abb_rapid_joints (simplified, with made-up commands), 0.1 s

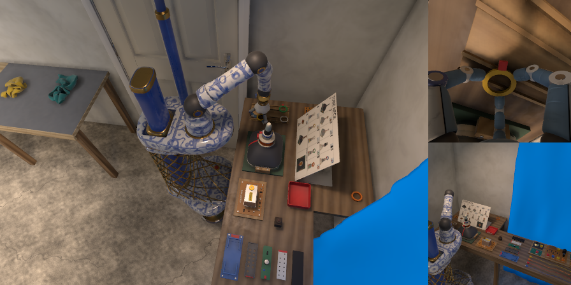R joints -27 56 17 112 -45 19 81, 363 270 11, -1 1 -100, 100 -2 -1, 50, tips 0 -33 133, 28 16 133, -28 16 133. Torso joints 589. Base. Camera 390 -774 1366, -17 51 -84, 98 20 -8
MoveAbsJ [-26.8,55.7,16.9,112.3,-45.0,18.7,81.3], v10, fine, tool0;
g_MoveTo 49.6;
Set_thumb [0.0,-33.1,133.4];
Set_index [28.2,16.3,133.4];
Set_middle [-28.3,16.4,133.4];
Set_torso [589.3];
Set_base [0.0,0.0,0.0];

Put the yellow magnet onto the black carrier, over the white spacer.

g_MoveTo 34.7;
Set_thumb [0.0,-31.1,135.4];
Set_index [23.2,13.3,132.4];
Set_middle [-23.4,13.4,132.4];
Set_base [0.1,0.0,0.0];
